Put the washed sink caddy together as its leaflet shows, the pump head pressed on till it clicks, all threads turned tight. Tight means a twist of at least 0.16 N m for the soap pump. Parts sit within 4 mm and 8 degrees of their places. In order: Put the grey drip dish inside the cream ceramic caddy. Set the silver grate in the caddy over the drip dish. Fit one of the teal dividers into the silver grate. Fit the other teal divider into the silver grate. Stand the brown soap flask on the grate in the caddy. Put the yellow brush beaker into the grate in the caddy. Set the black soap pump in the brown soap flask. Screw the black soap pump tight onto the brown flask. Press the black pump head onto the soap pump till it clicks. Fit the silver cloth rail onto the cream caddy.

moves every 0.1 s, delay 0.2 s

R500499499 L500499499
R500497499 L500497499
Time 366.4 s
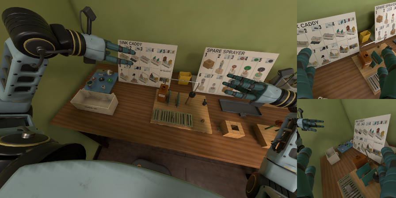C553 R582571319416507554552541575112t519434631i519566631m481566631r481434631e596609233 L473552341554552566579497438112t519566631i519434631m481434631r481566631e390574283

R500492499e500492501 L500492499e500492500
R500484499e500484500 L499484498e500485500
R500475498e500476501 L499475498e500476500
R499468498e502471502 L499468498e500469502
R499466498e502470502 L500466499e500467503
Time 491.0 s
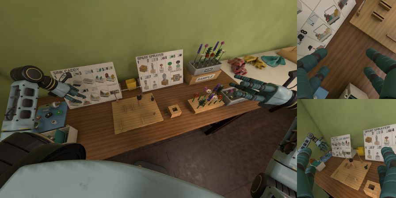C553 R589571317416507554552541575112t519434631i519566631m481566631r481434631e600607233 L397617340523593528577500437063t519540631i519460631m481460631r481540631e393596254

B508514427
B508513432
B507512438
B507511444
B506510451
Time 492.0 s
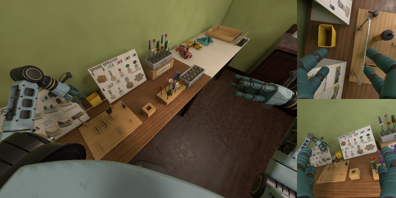C553 R589571317416507554552541575112t519434631i519566631m481566631r481434631e599607233 L397617339523593528577500437063t519540631i519460631m481460631r481540631e393596253

hold
hold
hold
L497514516
L494529532
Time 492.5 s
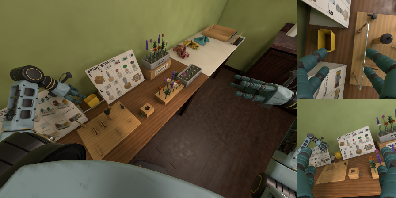C553 R589571317416507554552541575112t519434631i519566631m481566631r481434631e599607233 L397617340523593528577500437063t519540631i519460631m481460631r481540631e393596254

L491540545
L490545550
L489546551501501501500
L490547547i500501500m500501500r500499500
L492546535t500495499i500508499m500508499r500492499
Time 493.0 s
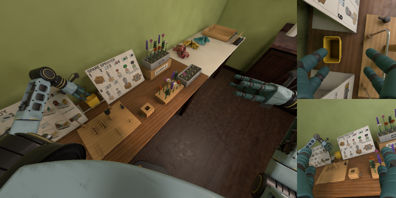C553 R589571317416507554552541575112t519434631i519566631m481566631r481434631e599607233 L394632356524593526577499436063t519540631i519460631m481460631r481540631e393593266

L495544522t500499500i500501500m500501500r500499500
L498540510t500493499i500510499m500510499r500490499
L500535503t500501500i500498500m500498500r500502500
L501524500
hold
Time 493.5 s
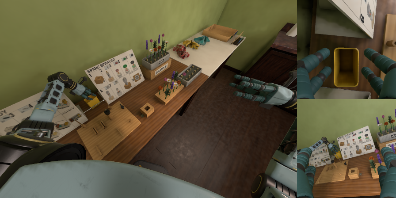C553 R589571317416507554552541575112t519434631i519566631m481566631r481434631e599607232 L392649365523593527576499435052t519535631i519467631m481467631r481533631e399594276

L500505499
Lt500495500i500505500m500505500r500495500
Lm500505500
Lt500495500m500505500
L501499499t500496500i500505500m500506500r500494500
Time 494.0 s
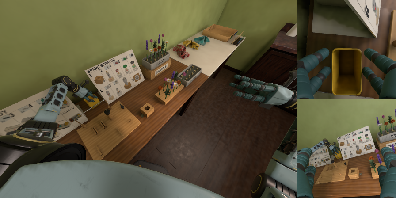C553 R589571317416507554552541575112t519434631i519566631m481566631r481434631e599607232 L392652366523593528577500436052t519534631i519466631m481466631r481534631e399595276

Lt500491498i500515497m500516497r500484497
Lt500488498i500519496m500520496r500480496
Lt500492498i500514497m500517496r500483496
Lt500499500i500504499m500512498r500488498
Lt500502501i500501500m500508499r500492499
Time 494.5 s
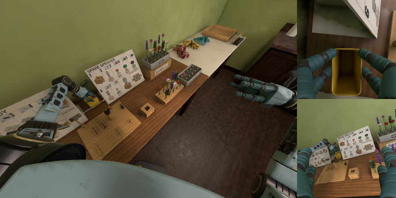C553 R589571317416507554552541575112t519434631i519566631m481566631r481434631e599607233 L392652366523593528577500436034t519526630i519476630m481468631r481533631e399595276

Lt500504501i500498501m500505499r500494499
Lt500505501i500496501m500504499r500496499
Li500495501m500502500r500497500
Lt500505501i500494501m500502500r500498500
L500499499i500494501m500501500r500499500
L500497499
L500492499t500499500m500503500r500498500
L500479499t500499500i500497501
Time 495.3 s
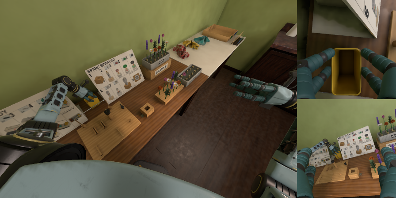C553 R589571317416507554552541575112t519434631i519566631m481566631r481434631e599607233 L392652366523593528577500436044t519532631i519472630m481466631r481533631e399595276

L501465499i500499500m500504500r500497500
L504453497500498500500r500496500
L508446495500496500500
L516441492499493500500m500504499
L524437489499489500500m500505499r500495499
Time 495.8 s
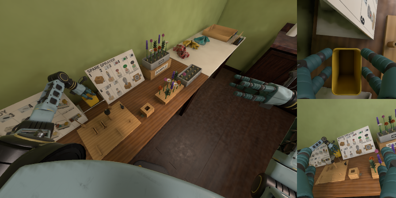C553 R589571317416507554552541575112t519434631i519566631m481566631r481434631e599607232 L393643366523593528577501436046t519531631i519469631m481467631r481533631e397593275

L532436485500487499500
L539438482500485499500m500505499
L544449480500485499500r500494499
L548463478499485499500m500506499
L556477475499485499500
